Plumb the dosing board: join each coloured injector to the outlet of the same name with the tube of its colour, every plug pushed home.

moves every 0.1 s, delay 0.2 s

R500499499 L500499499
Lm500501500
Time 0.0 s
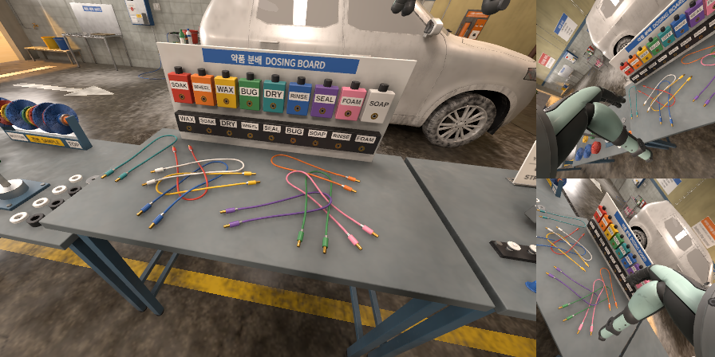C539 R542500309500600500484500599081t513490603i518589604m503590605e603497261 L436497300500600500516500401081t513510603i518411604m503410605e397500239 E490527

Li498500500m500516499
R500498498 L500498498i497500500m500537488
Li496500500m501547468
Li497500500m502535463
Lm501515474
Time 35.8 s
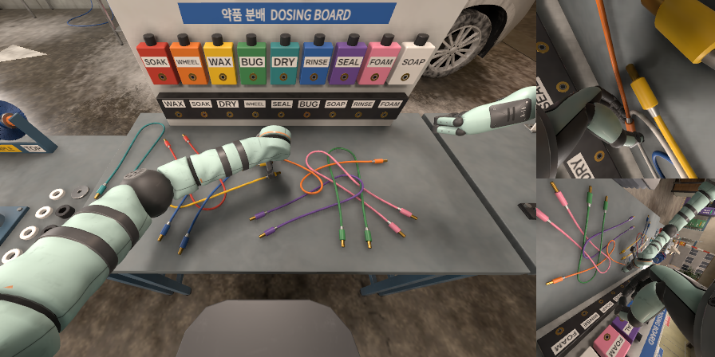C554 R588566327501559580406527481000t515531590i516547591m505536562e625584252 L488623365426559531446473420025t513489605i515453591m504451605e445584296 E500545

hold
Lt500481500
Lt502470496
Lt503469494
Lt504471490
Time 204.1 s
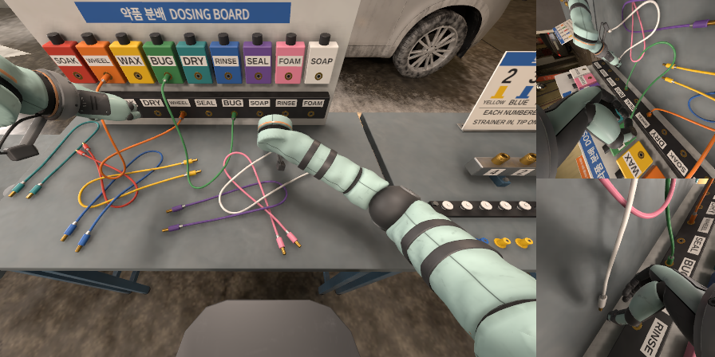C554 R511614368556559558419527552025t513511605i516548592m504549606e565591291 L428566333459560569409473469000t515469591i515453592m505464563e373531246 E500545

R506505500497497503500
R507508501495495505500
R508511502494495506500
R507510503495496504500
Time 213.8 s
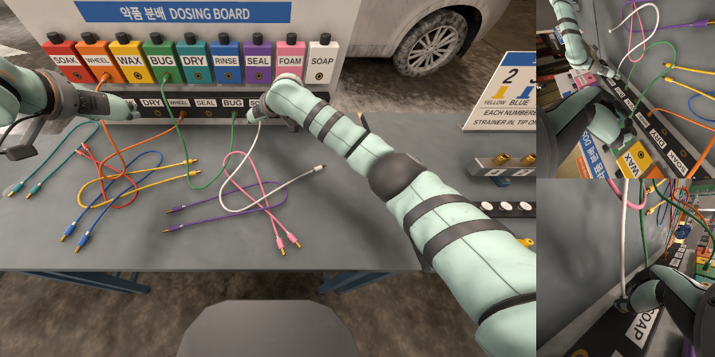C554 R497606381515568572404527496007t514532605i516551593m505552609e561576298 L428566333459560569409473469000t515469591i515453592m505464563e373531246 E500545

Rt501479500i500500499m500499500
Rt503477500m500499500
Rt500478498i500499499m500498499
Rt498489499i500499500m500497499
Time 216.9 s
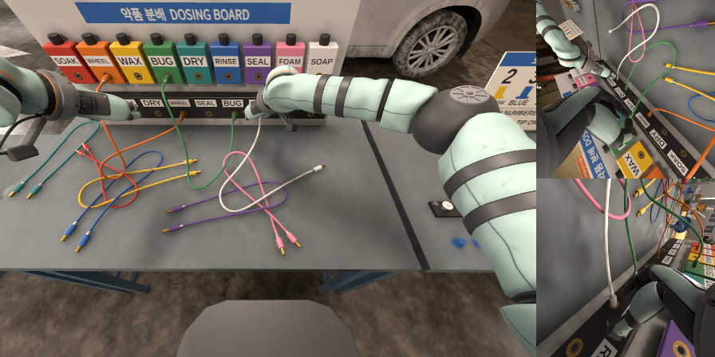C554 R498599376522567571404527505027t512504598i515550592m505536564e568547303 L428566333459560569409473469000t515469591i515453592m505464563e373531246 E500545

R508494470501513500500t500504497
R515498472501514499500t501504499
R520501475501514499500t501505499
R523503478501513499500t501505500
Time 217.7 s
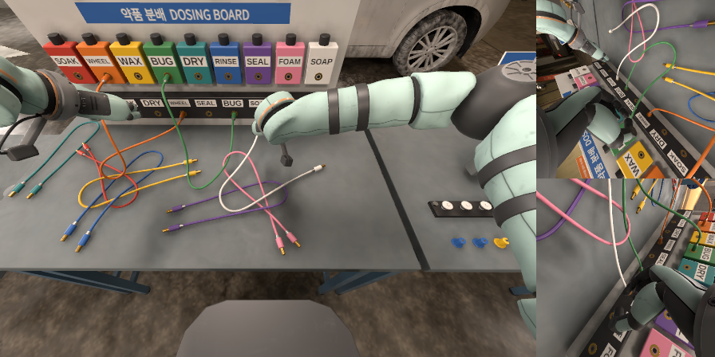C554 R509596353549563560414526543015t514516591i515550592m505537563e576540301 L428566334459560569409473469000t515469591i515453592m505464563e373531246 E500545

R526509484501513499500t501505500e507498498
R527511485501514499500t500505500
R525512487501514499500t500505500
R524516490500513498500t500505500
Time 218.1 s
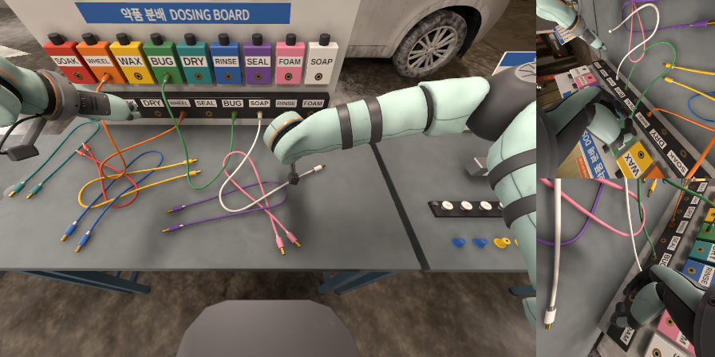C554 R520600345561562550424526560009t514522591i515550592m505537563e580539301 L428567334459560569409473469000t515469591i515453592m505464563e373531246 E500545

R522519492500512498500t500504500
R517519496501510499500t500503500
R512518500500506500500t500504500
R508513501500503500500t500502498i500497498
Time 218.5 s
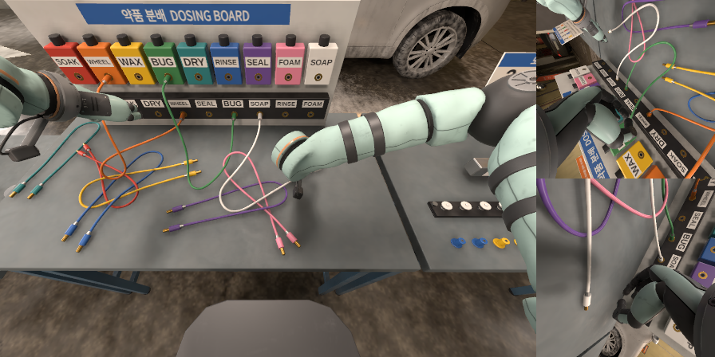C554 R531608341571560538438527574003t515528591i515550592m505537563e581542301 L428567334459560569409473469000t515469591i515453592m505464563e373532246 E500545

R505508501t501509494i502489494m500500498
R503504500t500501499i500498500m500500499
Rt501509496i501493497m500500498
Rt500497503i499504503m500500501
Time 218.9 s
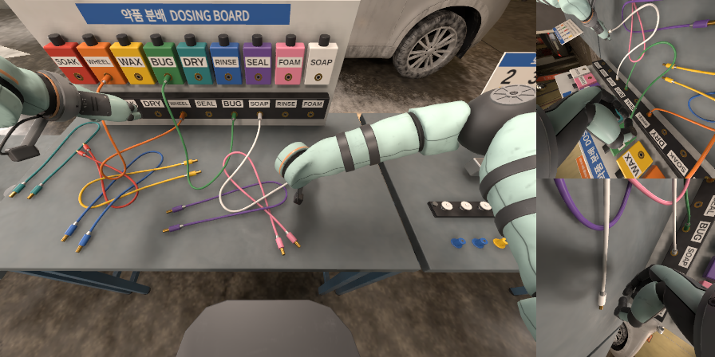C554 R535614341573560533443527578000t515532589i516546589m505537562e582546301 L428567334459560569409473469000t515469591i515453592m505464563e373531246 E500545

hold
Rt500497502
hold
hold
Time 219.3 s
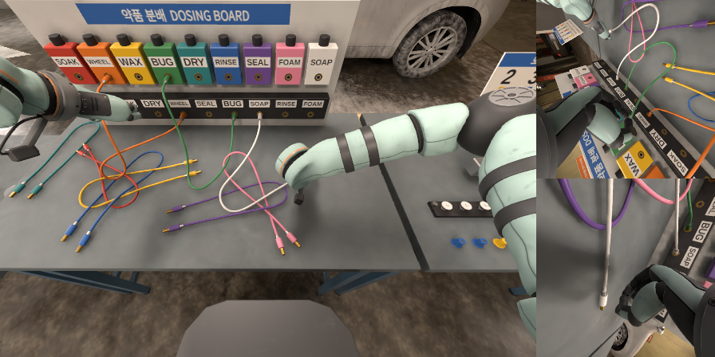C554 R535615341573560533443527577000t515534589i516546590m505536561e582547301 L428567334459560569409473469000t515469591i515453592m505464563e373531246 E500545

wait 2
Rt499492507m499494503
Rt499485511m499498507
Rt499486510m499504511
Rt499490506m500505512
Rt499493504m500504510
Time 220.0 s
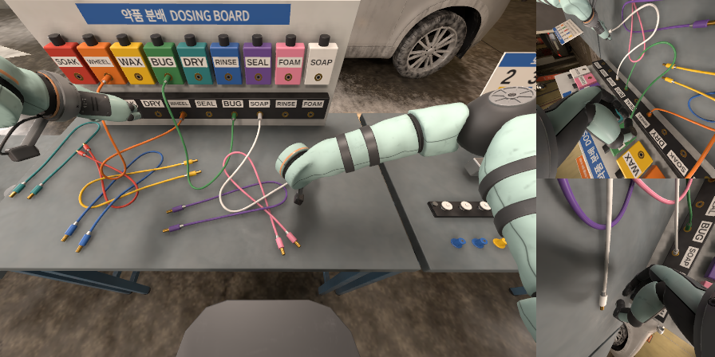C554 R535615341573560533443527577003t514525597i515548592m505533566e582547301 L428567334459560569409473469000t515469591i515453592m505464563e373531246 E500545

Ri500499500m500502508
Rt499496502m500501507
Rt500498501m500501507
Rm500501507
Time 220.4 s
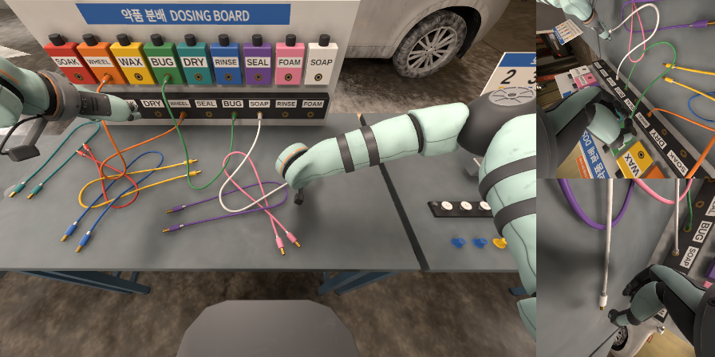C554 R535615341573560533443527577018t513513604i515548592m505538579e582547301 L428567334459560569409473469000t515469591i515453592m505464563e373531246 E500545

Rm499501507
Rm500502507
Rm500502507
Rm500503507
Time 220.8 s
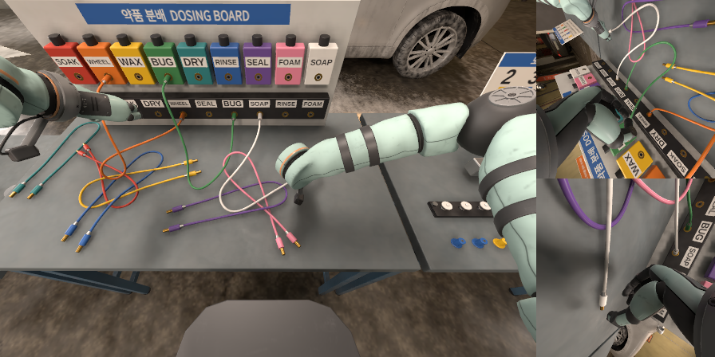C554 R535615341573560533443527577020t513511605i515548592m504539588e582547301 L428567334459560569409473469000t515469591i515453592m505464563e373531246 E500545

R502501499500499500500m500504506
R503505499m500504506
R504508499500498500500m500504506
R505510500500498500500m500504506
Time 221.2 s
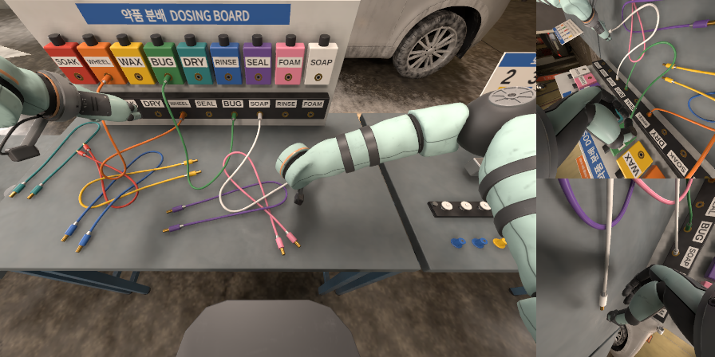C554 R535615341573560534442527577021t513511605i516547592m504542597e582547301 L428567334459560569409473469000t515469591i515453592m505464563e373531246 E500545

R505510501500498500500m500504504
R505510501500498500500
R505509501
R504507500
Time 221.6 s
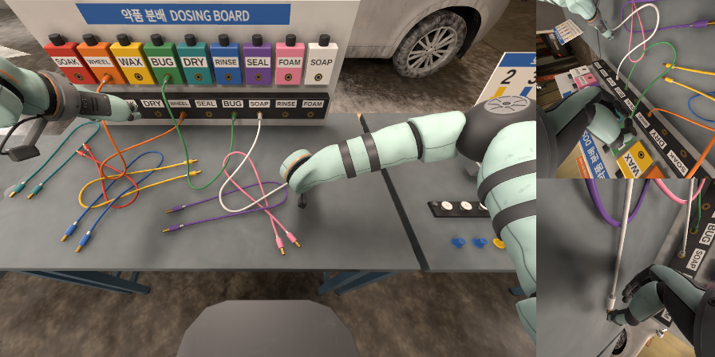C554 R536619342572559535441527576024t513511605i516547592m504547604e583550300 L428567334459560569409473469000t515469591i515453592m505464563e373531246 E500545

R503504500
R502502500
R502501499
hold
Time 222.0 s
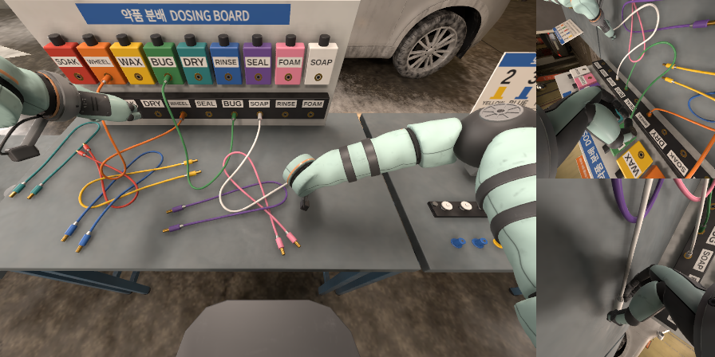C554 R538623343572559536440527575025t513511605i516547592m504549605e584552300 L428567334459560569409473469000t515469591i515453592m505464563e373531246 E500545

hold
hold
Rt500512500
Rt501525499
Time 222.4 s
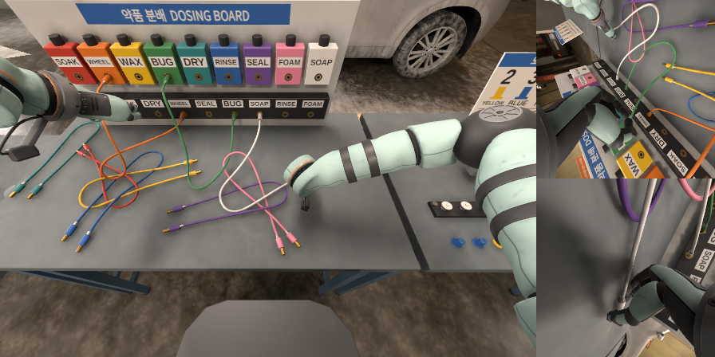C554 R538624343572559536440527575025t513511605i515547592m504549605e584553300 L428567334459560569409473469000t515469591i515453592m505464563e373531246 E500545

Rt502531494
Rt503527493
Rt505534483m500499500
Rt505537477m500496499
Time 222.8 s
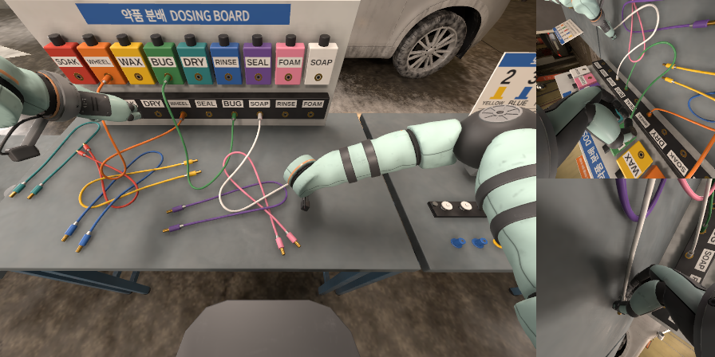C554 R538624343572559536440527575008t513530605i515549592m504550606e584553300 L428567334459560569409473469000t515469591i515453592m505464563e373532246 E500545

Rm500493498
Ri501492497m501487495
Rt504528480i502490496m501485494
Rt503528481i502489496
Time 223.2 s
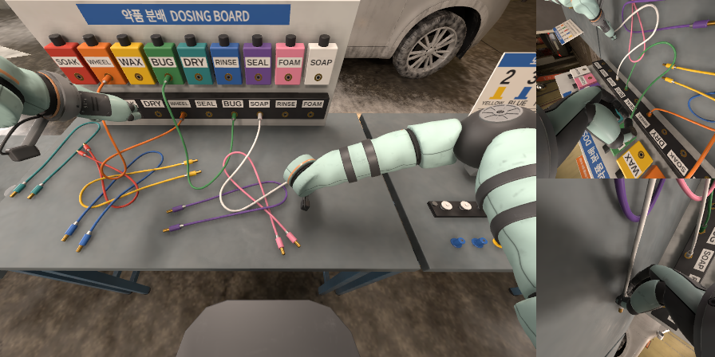C554 R538623343572559536440527575005t514538602i514555594m502556608e584553300 L428567334459560569409473469000t515469591i515453592m505464563e373532247 E500545

hold
R501500499
R501498499500499500500
R499488498500497500500
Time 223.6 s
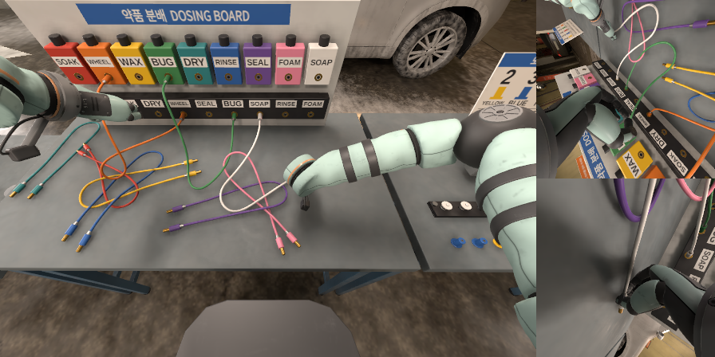C554 R538623343572559536440527575005t514538602i514555594m502555607e584553300 L428567334459560569409473469000t515469591i515453592m505464563e373532247 E500545

R497475497500493500500e505482499
R497462498500487501500e515472494
R498454501500481501500e525468488
R501451506500478500500e530466483
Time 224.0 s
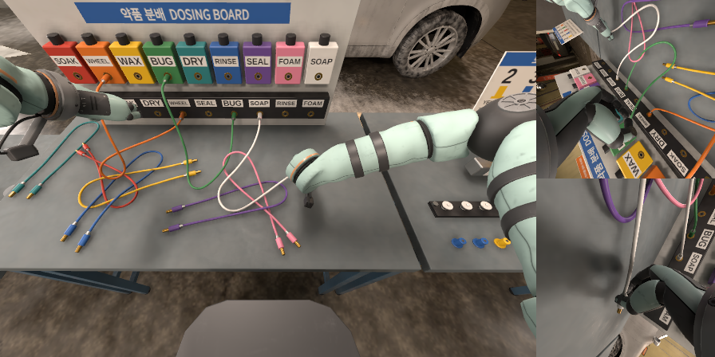C554 R537618342570559540435527571004t516538602i514555594m502554607e586548299 L428566334459560569409473469000t515469591i515453592m505464563e373531246 E500545

R504452511500477500500
R506453515500477500500
R507454518500478500500
R508455520500478500500
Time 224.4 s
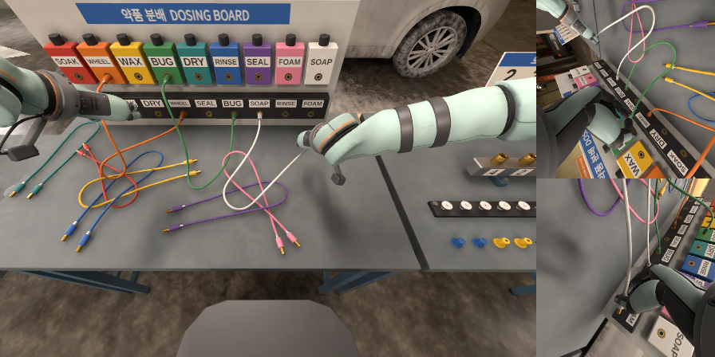C554 R537596347550560562414527544004t517538602i514555594m502553607e598534293 L428567334459560569409473469000t515469591i515453592m505464563e373531246 E500545

R508457522500477500500
R508465527500477500500
R507475533501478501500
R504490535501481501500
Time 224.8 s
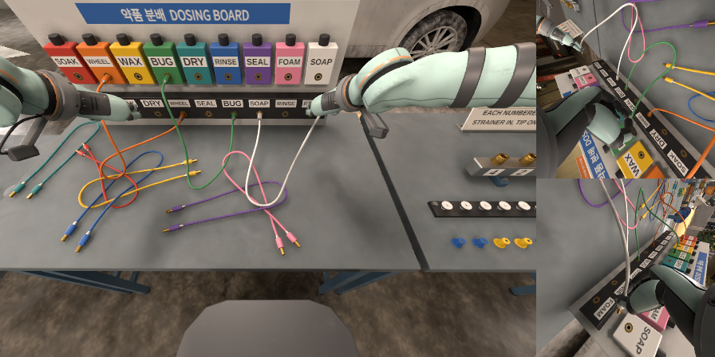C554 R539577357527560575405527512004t517538602i514555594m502553607e607524283 L428567334459560569409473469000t515469591i515453592m505464563e372531246 E500545

R502504532501485500500
R501507524501491500500
R501503515
hold
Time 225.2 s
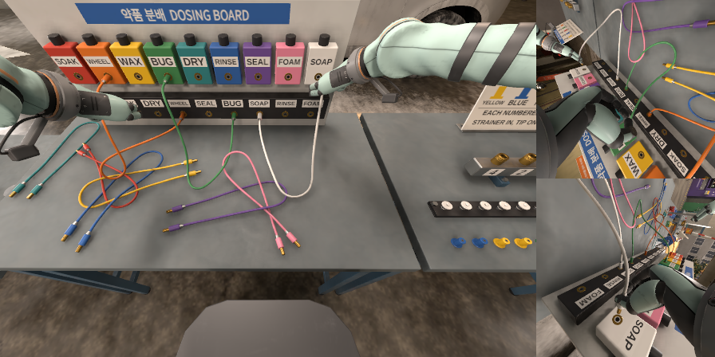C554 R540575372507560579404526488004t517538602i514555594m502553607e605527285 L428567334459560569409473469000t515469591i515453592m505464563e373531246 E500545

R500498499
hold
R500499499
hold
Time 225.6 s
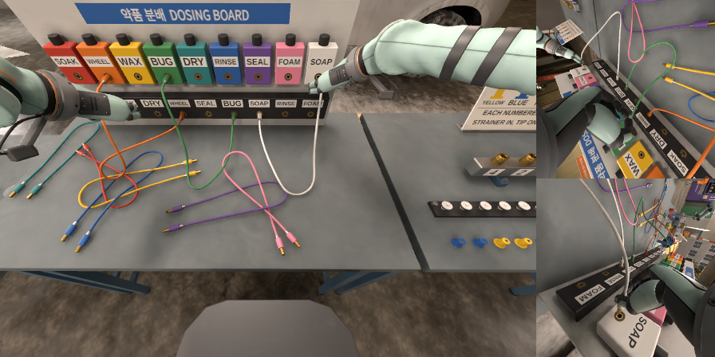C554 R540575375505560580404526487004t517538602i514555594m502553607e604530287 L428566333459560569409473469000t515469591i515453592m505464563e373531246 E500545

hold
hold
R499498498
hold
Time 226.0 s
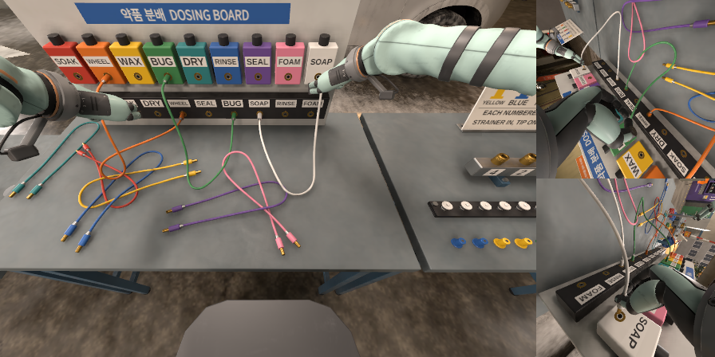C554 R540576375505560580404526487004t517538602i514555594m502553607e604530287 L428567334459560569409473469000t515469591i515453592m505464563e373531246 E500545

R500499499
hold
hold
R502497502501496500500
R503497505502492500500
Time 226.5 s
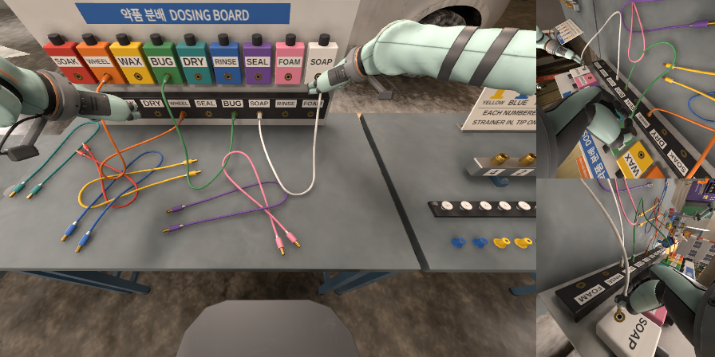C554 R540576375505560580404526487004t517538602i514555594m502553607e603530288 L428567334459560569409473469000t515469591i515453592m505464563e373531246 E500545

R502498506501494500500
R501498504
R500498503
R500499503
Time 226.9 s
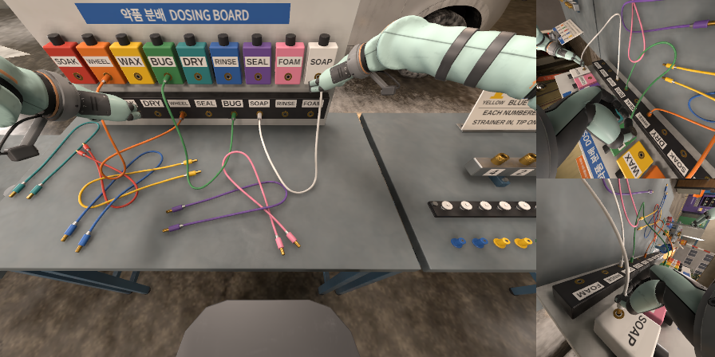C554 R540575377499559581406527480004t517538602i514555594m502553607e603534289 L428567334459560569409473469000t515469591i515453592m505464563e372531246 E500545

R500499502
R501498502
R501498502
hold
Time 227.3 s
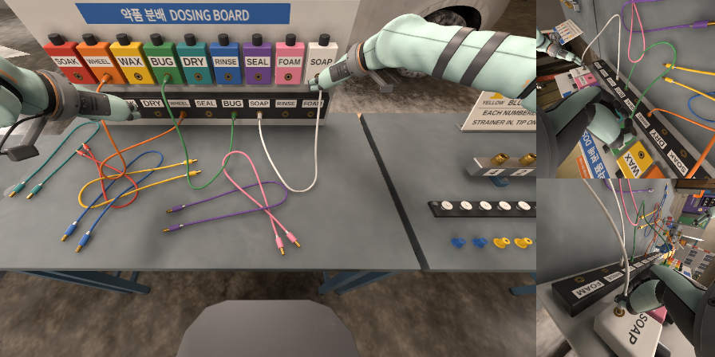C554 R540575379499559581406527480004t517538602i514555593m502553607e602535290 L428567334459560569409473469000t515469591i515453592m505464563e373531246 E500545

hold
R501500503
R502500506
R502499507
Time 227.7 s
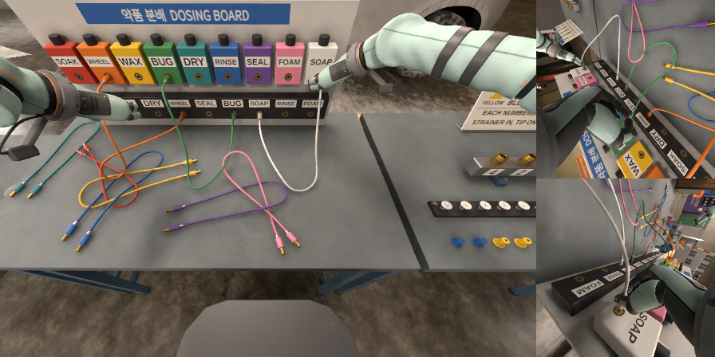C554 R540575380499559581406527480004t517538602i514555593m502553607e602535290 L428567334459560569409473469000t515469591i515453592m505464563e373532247 E500545

R502499506
R503500507
R504501509t500528481
R504502511t499528481
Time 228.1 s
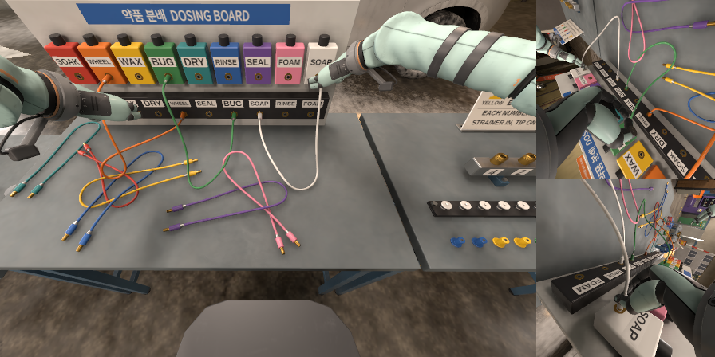C554 R540575382499559581406527479003t518538602i515555593m502553606e601536292 L428566334459560569409473469000t515469591i515453592m505464563e373532247 E500545

R504502512t498528481i501491498e493501504
R505503512t497528480
R506502512t496529481
Rt495528480
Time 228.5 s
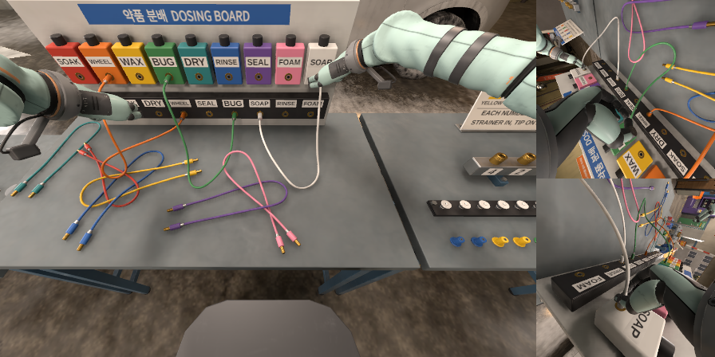C553 R540575384498559581406527479003t518538602i515555592m502553606e599537294 L428567334459560569409473469000t515469591i515453592m505464563e373532248 E500545

R505502512
hold
hold
R504501507
R503501502
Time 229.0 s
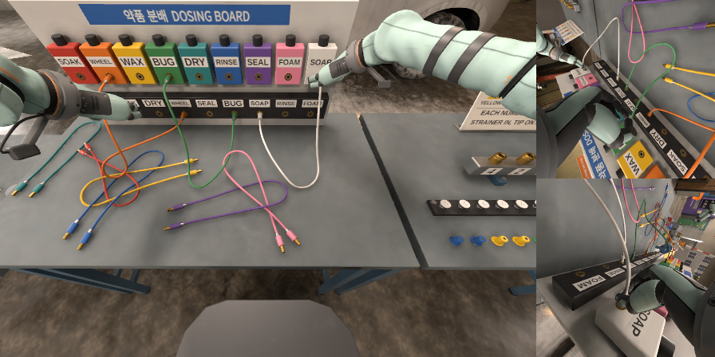C553 R541575385498559581406527478003t517540601i515557592m502554606e599538295 L428566335459560569409474469000t515469591i515453592m505464563e373532249 E500545

R502500499
R502499496
R502499496t500526481
Rt500527481i502490498
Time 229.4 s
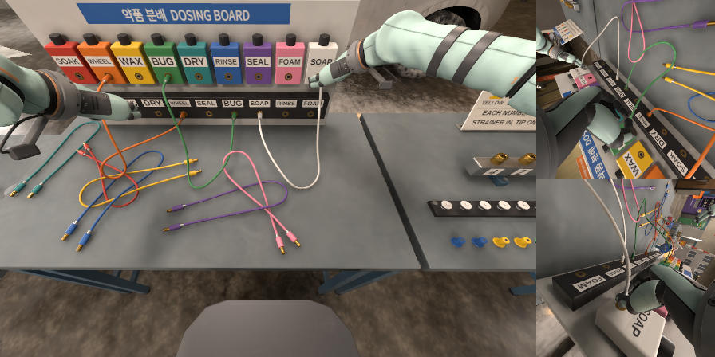C554 R541575383499559581406527479003t517540601i514557592m501555607e600536292 L428567334459560569409473469000t515469591i515453592m505464563e373532247 E500545

Ri501491498
Rt499527480
Rt496512492i500499500m500499500
Rt493482501
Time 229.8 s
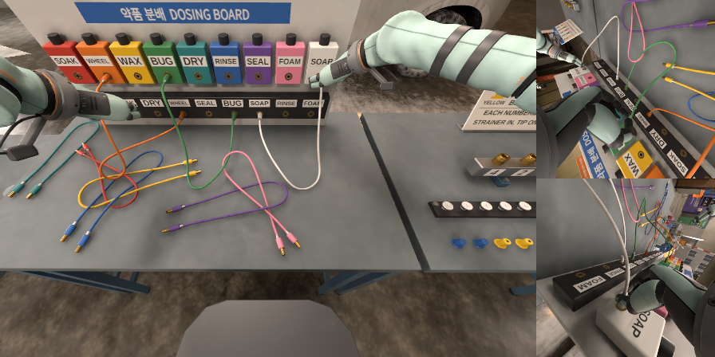C554 R541575381499559581406527480004t516540601i514557593m501555607e601536290 L428566333459560569409473469000t515469591i515453592m505464563e373531246 E500545

Rt495479501i500499500m500499500
Rt498478501
Rt502486500
Rt503494500
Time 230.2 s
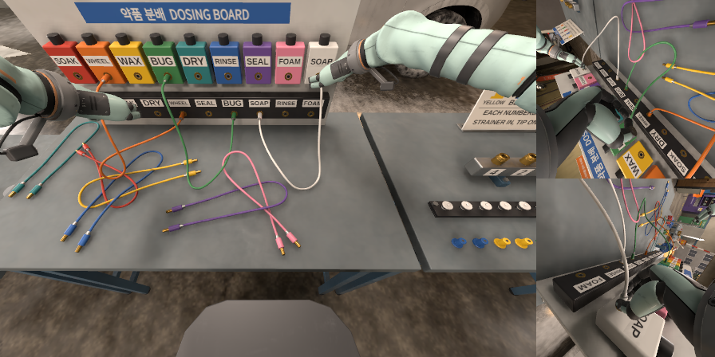C554 R541575381499559581406527480016t511528602i514558594m501556608e601536291 L428566333459560569409473469000t515469591i515453592m505464563e373531246 E500545

Rt502500501
hold
Rt501502501
Rt501502500
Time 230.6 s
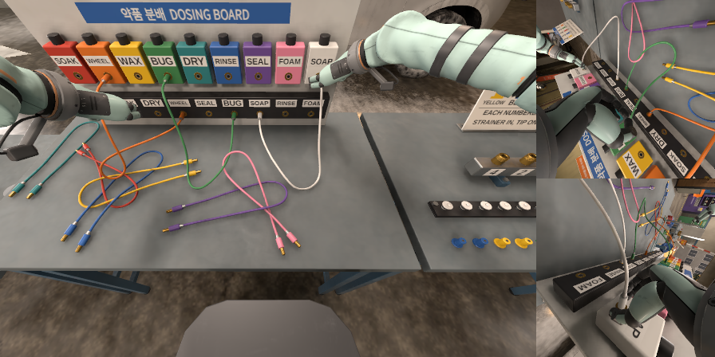C554 R541575381499559581406527480029t514516602i514558594m501556608e601535291 L428566333459560569409473469000t515469591i515453592m505464563e373531246 E500545

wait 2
Lt499515511m499503505
Rm501498499 Lm499498510
Lt499513508m499497511
Lt499508504m500496510
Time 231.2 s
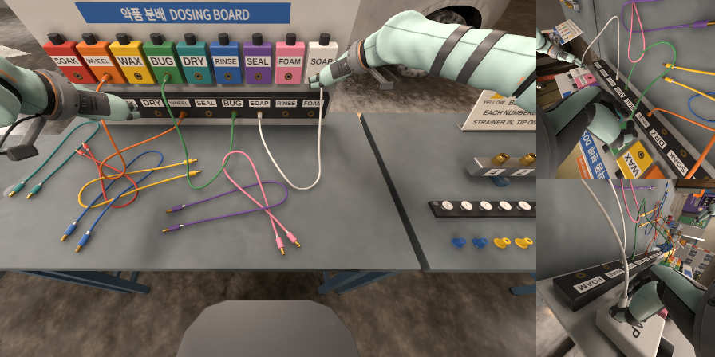C554 R541575381499559581406527480026t515518603i514558594m501556608e601535291 L428566333459560569409473469000t515472594i515453592m505465564e373531246 E500545

Lt499505503m500498509
Lt499504503m500499508
Lm500499507
Lm500499507
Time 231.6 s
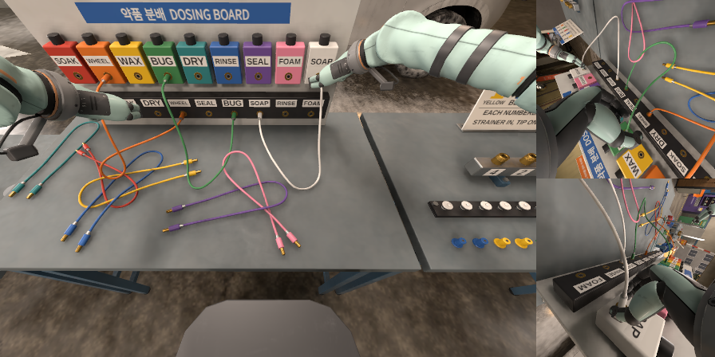C554 R541575381499559581406527480026t515518603i514558594m501556607e601535291 L428566333459560569409473469017t513487603i515452592m505462579e373531246 E500545

Lt500501500m500499507
Lm499499507
Lm500498507
Lm500497506
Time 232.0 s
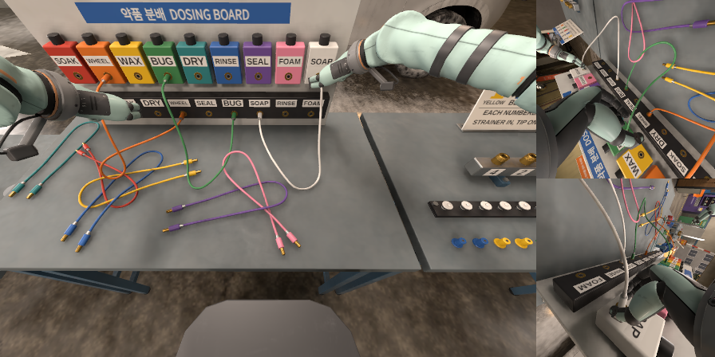C554 R541575381499559581406527480026t515518603i514558594m501556607e601535291 L428566333459560569409473469019t513489605i515452592m504461587e373531246 E500545

Lm500497506
Lm500496506
L502498499m500496506
L503498499m500496506
